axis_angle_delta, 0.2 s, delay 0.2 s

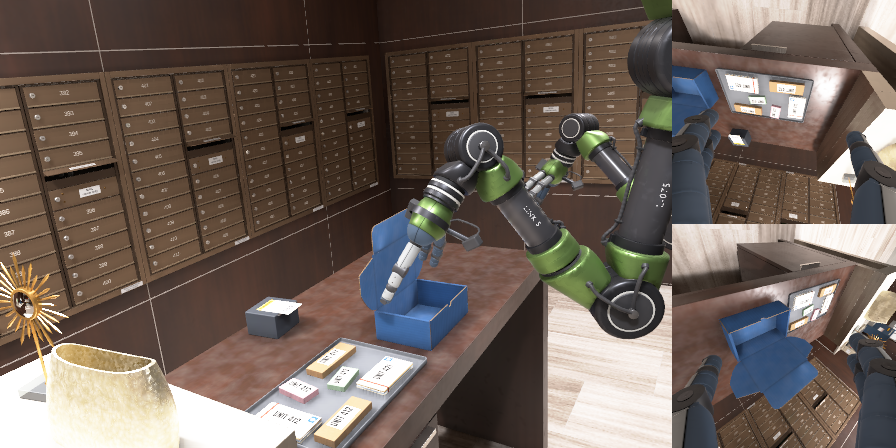R 436 -262 337, 44 59 -68, -16 80 58, 126, tips 0 -75 146, 12 74 147, -12 74 147. L 450 395 384, 44 -12 -89, 4 99 -11, 126, tips 0 75 145, 12 -74 147, -12 -74 147. Base. Camera 40 1171 723, 56 -79 -26, -83 -55 -10

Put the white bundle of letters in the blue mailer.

right position: 0.1 -0.1 0.0; rotation: 0.98 0.16 0.11 0.1; index: 0.0 0.0 0.0; middle: 0.0 0.0 0.0
left position: 0.1 -0.1 0.0; rotation: 0.99 0.10 0.05 0.1
base: 0.0 2.9 0.0
